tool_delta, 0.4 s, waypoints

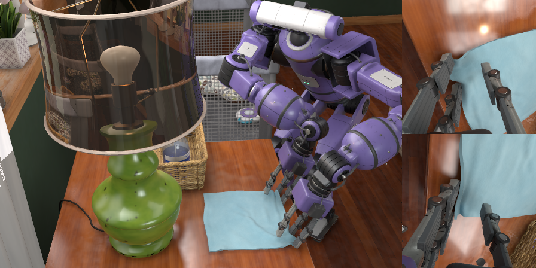R 215 990 1214, -42 91 -3, -90 -42 -7, 40. L 229 989 1023, -42 91 -4, -91 -42 -7, 40. Camera 1652, -1 54 84, 100 2 0

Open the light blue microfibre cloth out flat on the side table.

R500500489500500500500 L500500490500500500501
